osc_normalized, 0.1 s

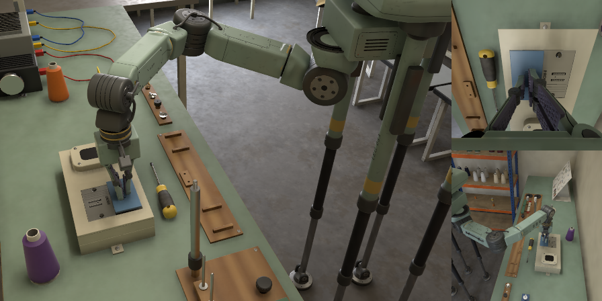R 741 191 888, 0 0 -100, 97 22 0, 5. Base. Camera 668 1017 1626, -15 -78 -61, -99 16 4

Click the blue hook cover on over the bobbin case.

[0.002, 0.006, -0.013, 0.000, 0.000, 0.000, 1.00, 0.000, 0.000, 0.000]
